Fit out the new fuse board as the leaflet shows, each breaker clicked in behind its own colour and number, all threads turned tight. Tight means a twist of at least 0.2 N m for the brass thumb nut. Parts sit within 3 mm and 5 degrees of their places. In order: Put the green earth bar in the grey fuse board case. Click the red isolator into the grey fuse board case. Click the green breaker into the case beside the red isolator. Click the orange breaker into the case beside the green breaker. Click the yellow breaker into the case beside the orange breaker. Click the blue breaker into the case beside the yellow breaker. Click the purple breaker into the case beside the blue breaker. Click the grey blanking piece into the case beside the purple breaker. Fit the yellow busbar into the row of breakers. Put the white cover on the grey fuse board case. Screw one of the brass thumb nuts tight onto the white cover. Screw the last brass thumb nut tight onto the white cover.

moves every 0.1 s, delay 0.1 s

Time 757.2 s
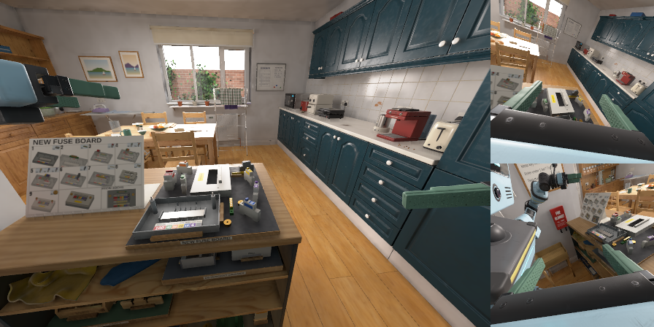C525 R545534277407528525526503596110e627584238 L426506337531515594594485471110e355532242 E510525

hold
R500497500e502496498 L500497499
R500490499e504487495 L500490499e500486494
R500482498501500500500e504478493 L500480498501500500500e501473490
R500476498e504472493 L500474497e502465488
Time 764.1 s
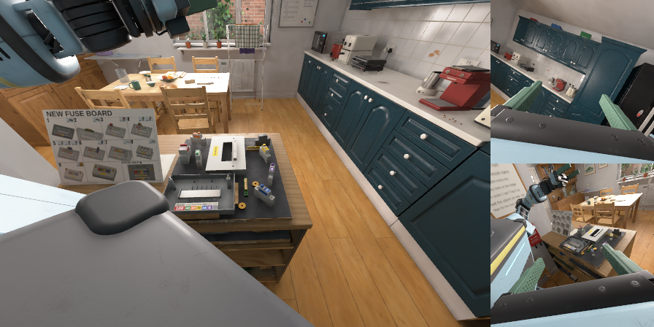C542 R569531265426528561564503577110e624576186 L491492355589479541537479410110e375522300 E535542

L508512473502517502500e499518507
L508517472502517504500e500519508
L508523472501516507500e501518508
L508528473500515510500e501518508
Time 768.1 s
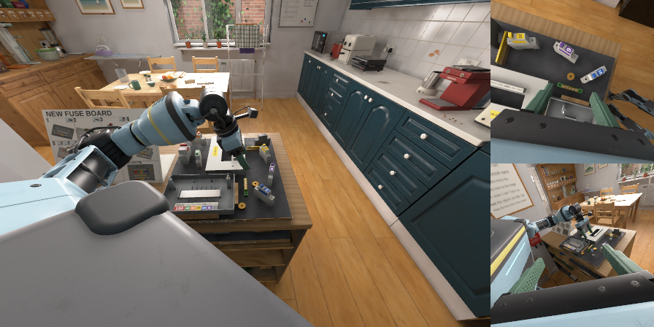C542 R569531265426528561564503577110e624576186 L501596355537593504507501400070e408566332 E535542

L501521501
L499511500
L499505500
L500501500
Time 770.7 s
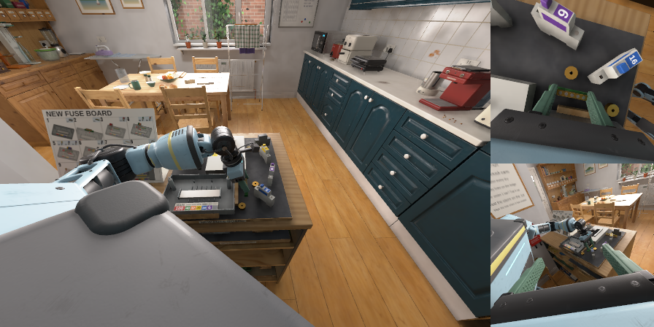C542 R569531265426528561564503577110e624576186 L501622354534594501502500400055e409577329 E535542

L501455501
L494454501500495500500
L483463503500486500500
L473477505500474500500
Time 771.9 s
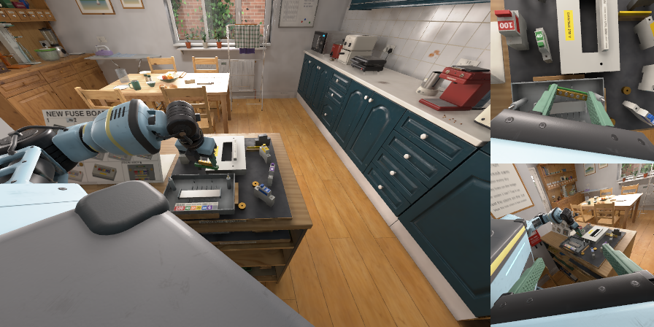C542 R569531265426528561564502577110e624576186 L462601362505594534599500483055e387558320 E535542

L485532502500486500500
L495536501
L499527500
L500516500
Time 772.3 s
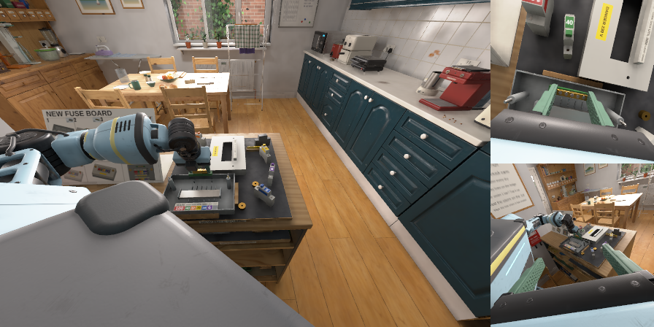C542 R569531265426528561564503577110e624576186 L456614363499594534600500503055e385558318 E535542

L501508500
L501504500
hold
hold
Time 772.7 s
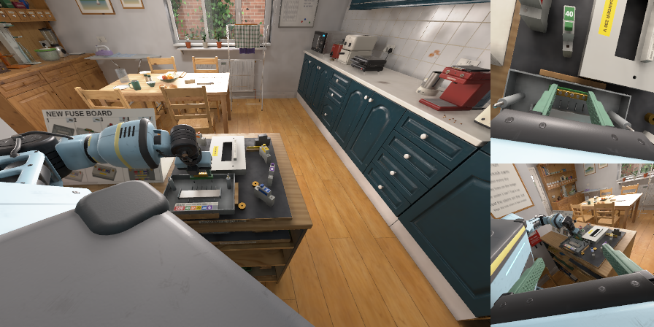C542 R569531265426528561564502577110e624576186 L457617363499594534600500503055e385559318 E535542

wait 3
L501504499
L501507498
L501508499
L501508500
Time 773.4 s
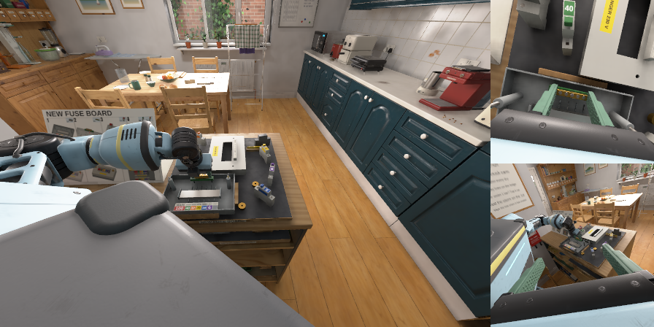C542 R569531265426528561564503577110e624576186 L457620362499594534600500503055e385560318 E535542

L500510500e501500501
L500510500e501499501
L500506500
hold
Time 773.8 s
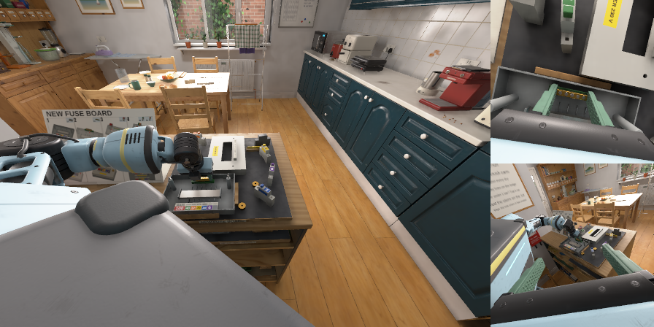C542 R569531265426528561564502577110e624576186 L457624363499594534600500503055e386561318 E535542

hold
hold
L500500500500500501513
L500498500
L500487500
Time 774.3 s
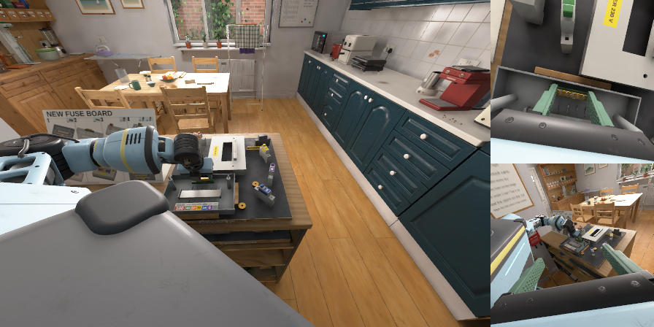C542 R569532266426528561564503577110e624576186 L457624363498594534600501503058e386561318 E535542

L500473500
L499460501
L498455503499499500500
L493463510498489500500
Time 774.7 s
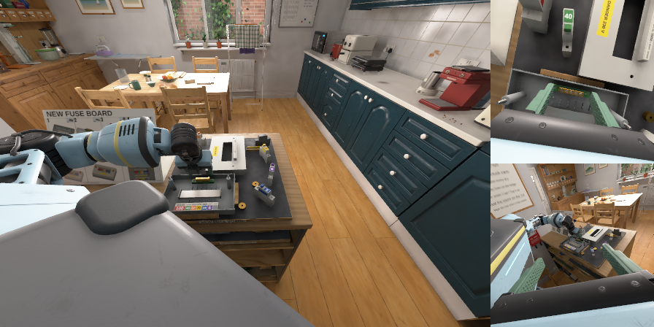C542 R569531265426528561564502577110e624576186 L457613363498594535600501503068e385558318 E535542

L485477519496477501500
L478491528495465502500
L474498533496458504500
L472501535499455507500
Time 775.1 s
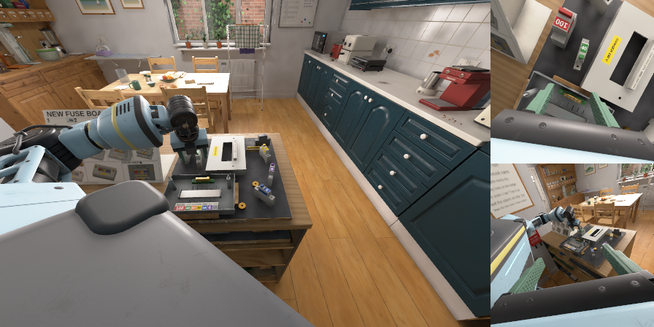C542 R569532266426528561564503577110e624576186 L451602371487595527594503535068e389559322 E535542

L471501536502455509500e529507519
L471501536505456511500e529498519
L471499537507456512500e532491520
L473499535509460513500e534491519
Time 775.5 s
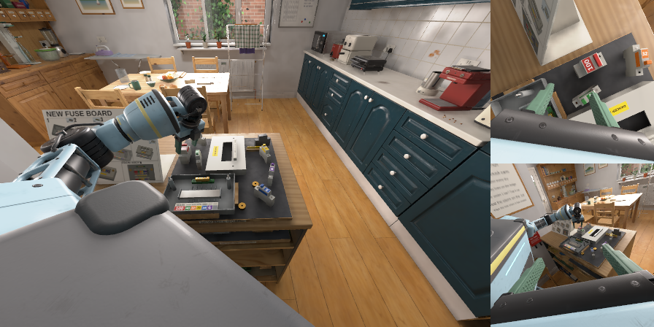C542 R569531265426528561564503577110e624576186 L438602386463592510550511586068e402562330 E535542

L475499532511464514500e535492516
L482503522509475511500
L490506513506487507500
L495507506503495504500
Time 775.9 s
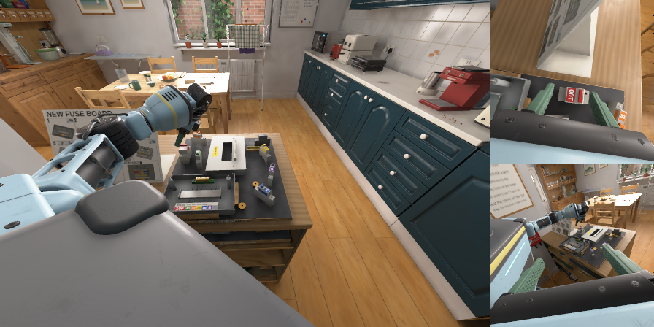C542 R569532266426528561564502577110e624576186 L429602399445584497499503600068e416560337 E535542

hold
hold
L500500501500500500500
hold
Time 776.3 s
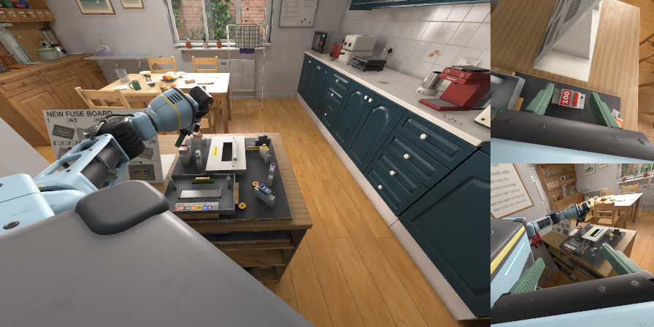C542 R569532266426528561564502577110e624576186 L428604401443582496494500600068e418560337 E535542

hold
hold
L502511500501500500494
L505521500
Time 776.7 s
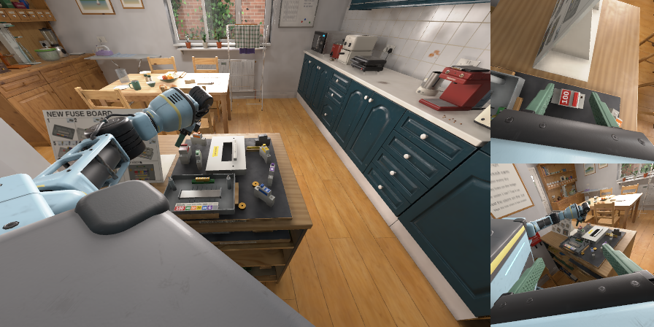C542 R569532266426528561564502577110e624576186 L428604401443582496494500600067e419560338 E535542

L504522500
L501518500
L500516500
L500513500
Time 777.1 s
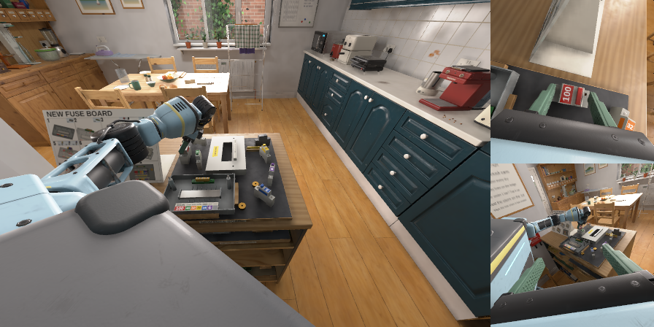C542 R569532266426528561564503577110e624576186 L429613401443582497494500600062e420564337 E535542

L500507500
hold
hold
hold
L500500500500500500460
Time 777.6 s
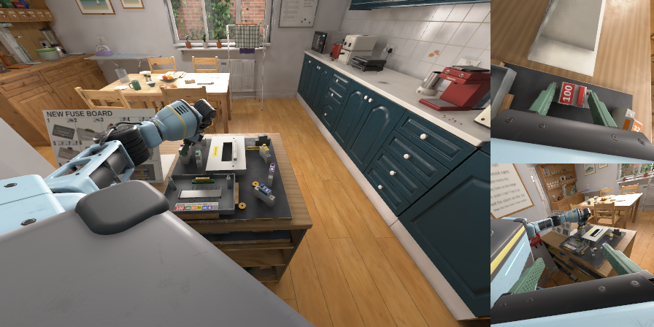C542 R569532266426528561564502577110e624576186 L429616401443582497494500600062e420565337 E535542

L500500500500500500460
L500500500500500500460
L500500500500500500460
L500500500500500500490
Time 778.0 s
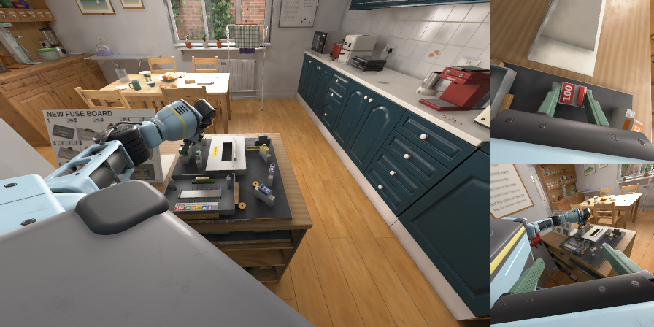C542 R569532266426528561564503577110e624576186 L429616401443582497494500600044e420565337 E535542

L500500500500500500490
L500493500500500500490
L500481500
L500467500
L501456500
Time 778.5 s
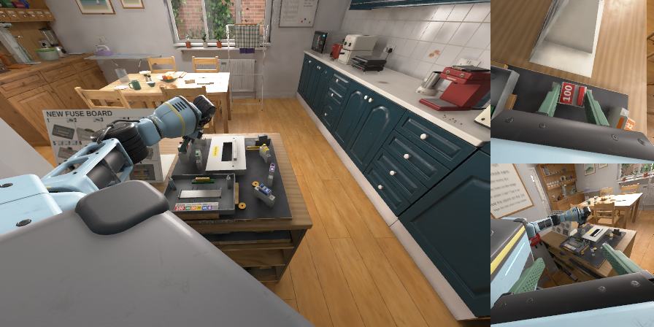C542 R569532266426528561564503577110e624576186 L429610401443582497494500600044e420564337 E535542

L501454497500504500500e489471501
L502462489500512500500e475469495
L502476483499522500500e465480488
L503489485499533500500e460490482
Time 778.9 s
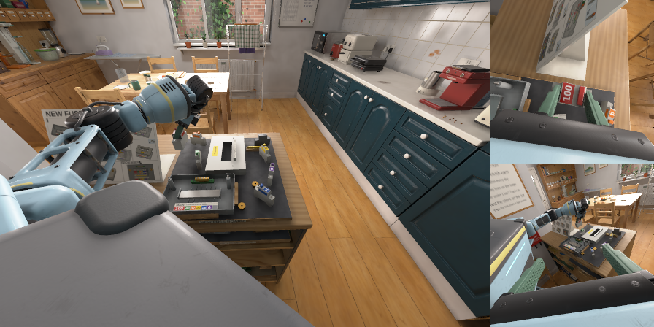C542 R569531265426528561564503577110e624576186 L429592398443582505507499600044e414553337 E535542

L504498486499540500500
L506500483500544500500
L508501478500547500500
L510500475499549500500
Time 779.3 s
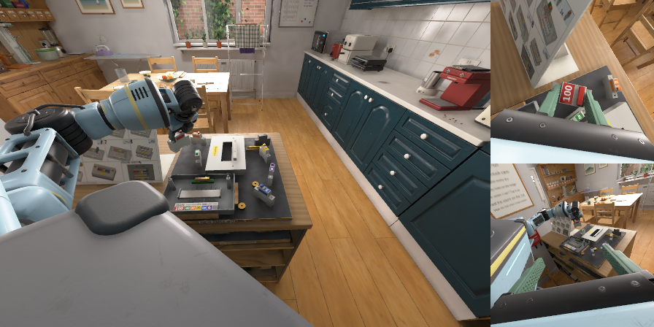C542 R569531265426528561564503577110e624576186 L432591390456582537564500577044e395550327 E535542

L511499474499549500500
L512500474500549499500
L512500473500549499500
L511500471500548500500
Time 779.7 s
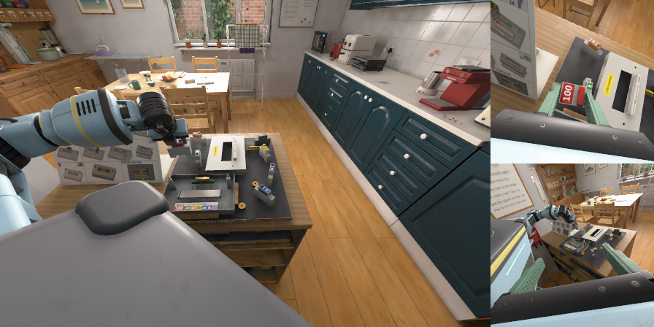C542 R569531265426528561564503577110e624576186 L436591380487582556598500522044e377547310 E535542

L511499471500546500500
L510500473500542500500
L509499476500538499500e489487473
L508499476500536499500
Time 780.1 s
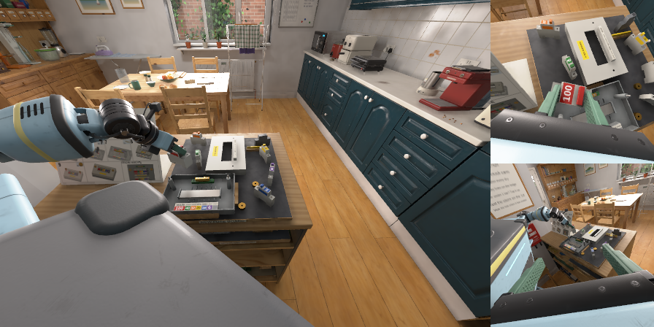C542 R569531265426528561564503577110e624576186 L441592366529582549585501448044e366543291 E535542

L507499476500536500500
L506501475500536500500
L505500477500537500500e499505497
L505500479500539500500e501510505
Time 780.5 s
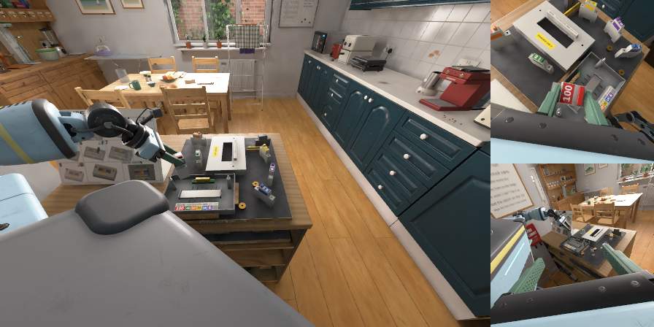C542 R569532266426528561564502577110e624576186 L444593355551582526546500411044e364541285 E535542

L504504481500536499500
L503516483500523499500
L502526486500511500500
L501526491
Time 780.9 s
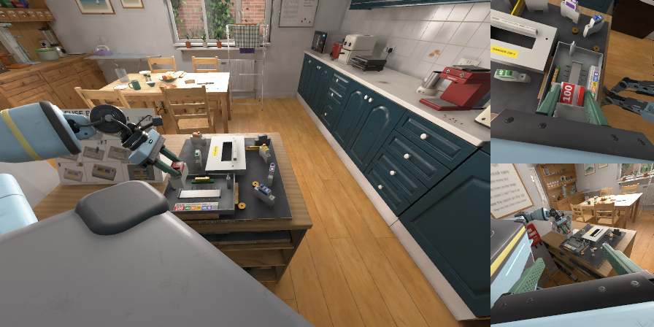C542 R569531265426528561564503577110e624576186 L445597346558582503504500400044e364543286 E535542

L500519497
L500510500
L500504501
hold
